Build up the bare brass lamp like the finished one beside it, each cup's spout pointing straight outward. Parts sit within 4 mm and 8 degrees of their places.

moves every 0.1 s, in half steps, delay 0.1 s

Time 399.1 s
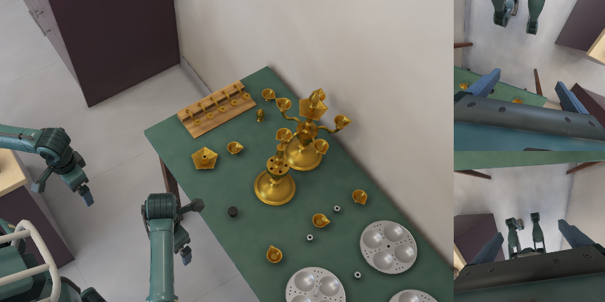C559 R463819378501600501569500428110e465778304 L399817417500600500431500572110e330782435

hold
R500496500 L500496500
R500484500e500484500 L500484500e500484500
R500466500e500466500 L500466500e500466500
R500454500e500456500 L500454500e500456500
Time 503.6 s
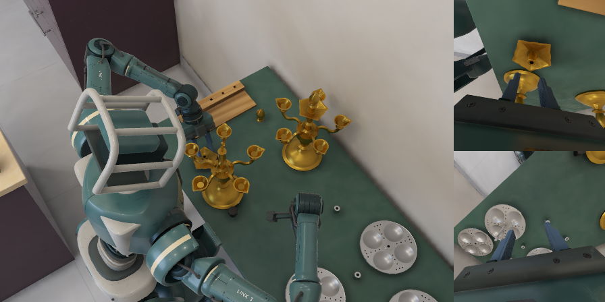C559 R549856396500600501482499598059e535799322 L480893489525587457586500551036e399827539

R525506486
hold
hold
hold
hold
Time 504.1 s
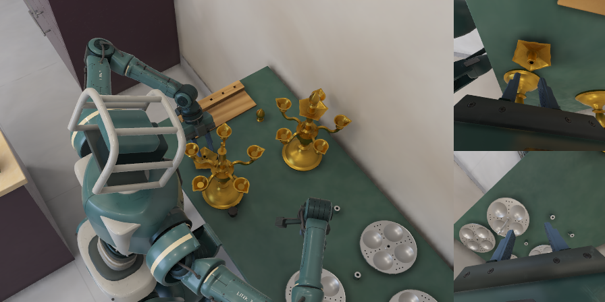C559 R554857393500600500482500598059e534801320 L480893489525587457586500551036e399826539

L498518500
L496536502500500500493
L496546502
L498546500
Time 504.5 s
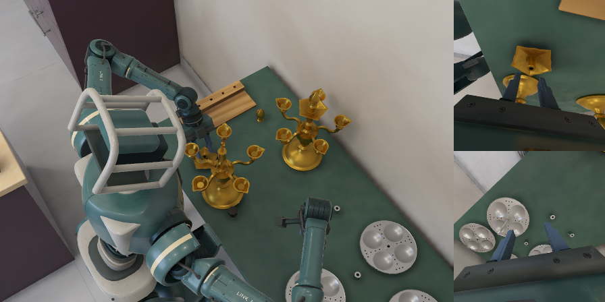C559 R554857393501600500482500598059e535801320 L479899489525587457586500551029e400829539

L500540500
L500528500
L500514500
hold
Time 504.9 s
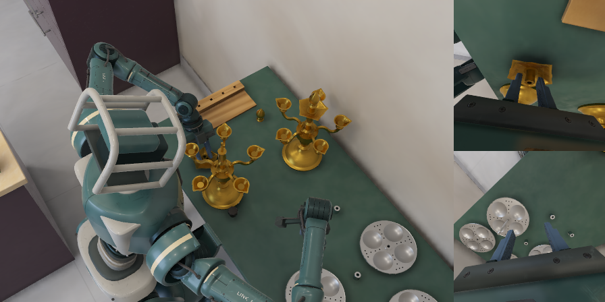C559 R554857393501600500482500598059e535801320 L479906489525587457586500551029e401831538

L500500500
L500500500500500500471
hold
hold
hold
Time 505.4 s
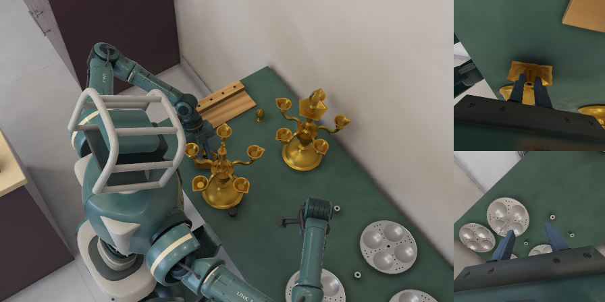C559 R554857393501600500482500598059e535801320 L479906489525587457586500551017e401831538

hold
hold
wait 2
L500480500
L498456502
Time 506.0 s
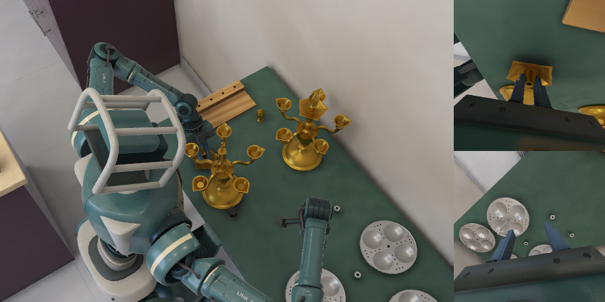C559 R554857393501600500482500598059e535801320 L479905489525587457586500551017e401831538

L495434510500502500500
L489416517500508500500
L484398519500516500500
L481388518500526500500
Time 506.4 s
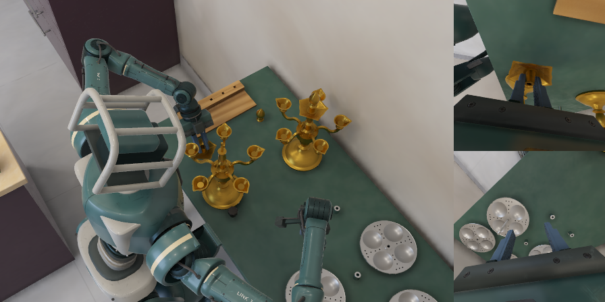C559 R554857393501600500482500598059e535801320 L477887492523587456589500546017e395825538

L483382513500532500500
L487378507500536500500e508462505
L490378495500538500500
L495378484500542500500
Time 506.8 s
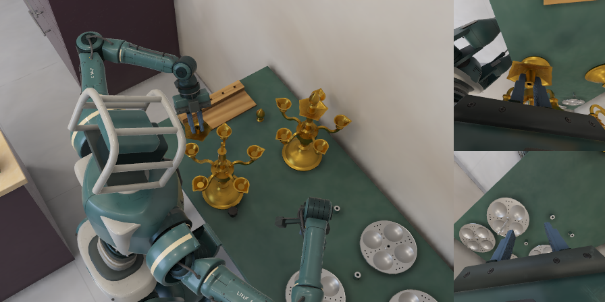C559 R554857393500600500482500598059e535802320 L474865494513587452597500526017e394819539

L502380474498544500500
L507384463498546500500
L514390451500548500500
L519398440500550500500e604450493
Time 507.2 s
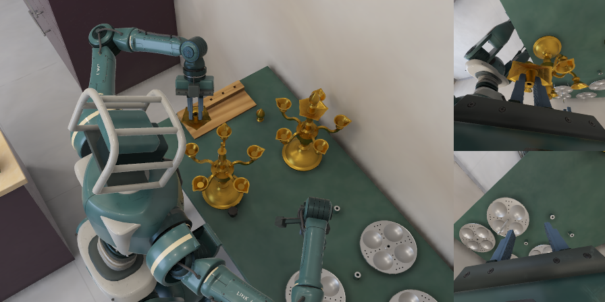C559 R554857393501600500482500598059e535802320 L474840488497587451600500493017e407812540

L526408428500552500500
L533422419500552500500
L539444412498552500500
L541466412498550500500e620468444
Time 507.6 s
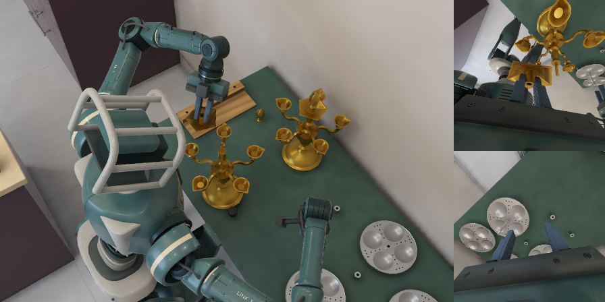C559 R554857393501600500482500598059e535801320 L481821472478587456589500455017e432802536

L538498423498546500500e600482445
L529522437500538500500
L519538462500520500500
L511540483500508498500
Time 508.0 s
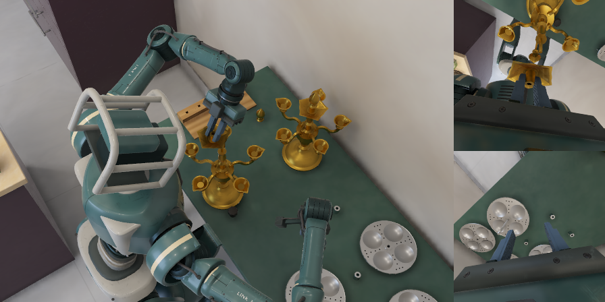C559 R554857393501600500482500598059e535801320 L488822457465587465571501430017e454798525

L504526496
hold
L500500500
hold
hold
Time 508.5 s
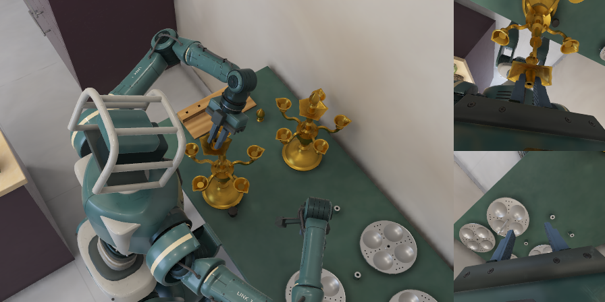C559 R554857393501600500482500598059e535801320 L489826456465587465570500429017e457801524

hold
L500500502
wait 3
L509500509498498502500
L518500519
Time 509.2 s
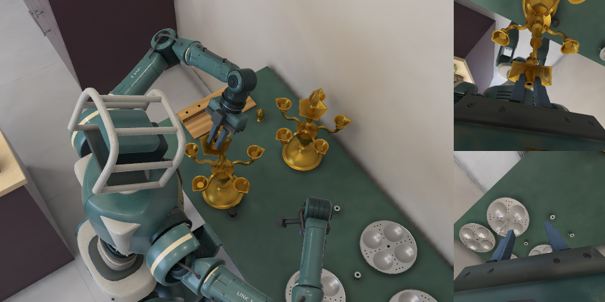C559 R554857393501600500482500598059e535801320 L490826457465587465571500429017e456801524

L520502520500498502500
L515502515
L511502511
L507502507500498500500
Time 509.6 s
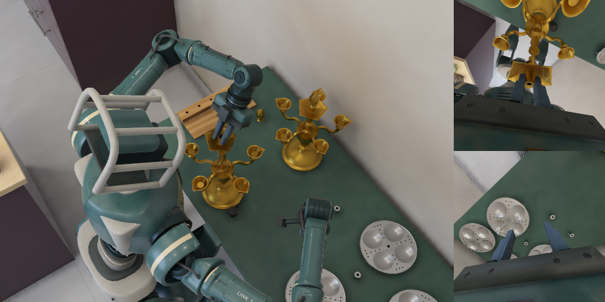C559 R554857393501600500482500598059e535801320 L493827460464586464571501430017e457802524

L504506504
L502510502
L500510500
L500508500
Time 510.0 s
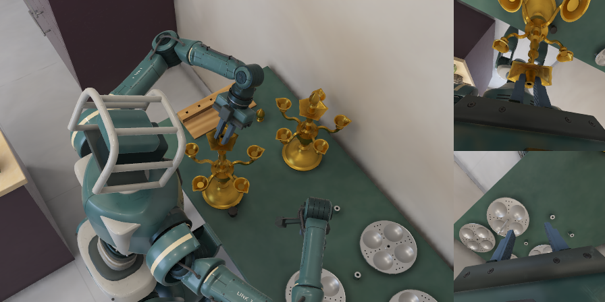C559 R554857393501600500482500598059e535801320 L494828461464586464572501430017e457803524

L500506500
L500506500
hold
hold
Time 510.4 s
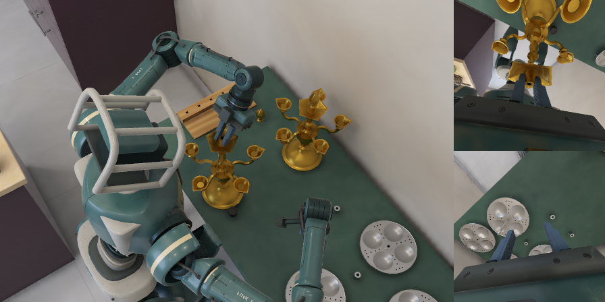C559 R554857393501600500482500598059e535801320 L494830461464586464572500430017e457804524

hold
L500510500e496500502
L500522500e498506502
L500524500e496510504
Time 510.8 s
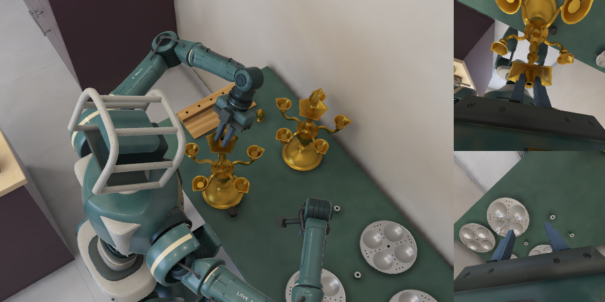C559 R554857393500600500482500598059e535801320 L493832461464586464572500430017e457804524

L500522502e500512502
L500522502e496510504
L500520502
R500500500 L500518502
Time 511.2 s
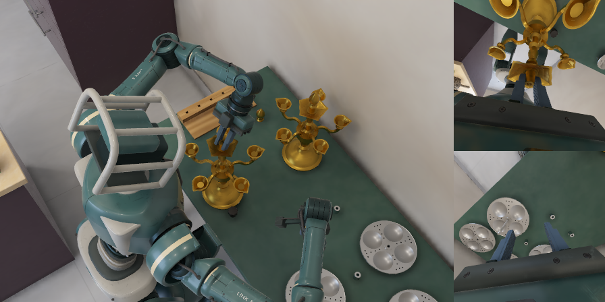C559 R554857393501600500482500598059e535802320 L494837461464586464572500430017e456807525

L500516502
L500512502
L500510502500500500512
hold
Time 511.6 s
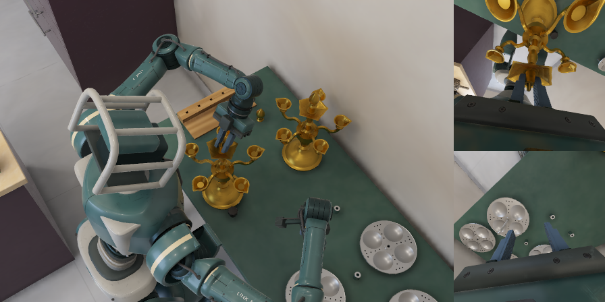C559 R554857393501600500482500598059e534802320 L493840461464586464572500430017e456808526

hold
hold
hold
hold
L500480498
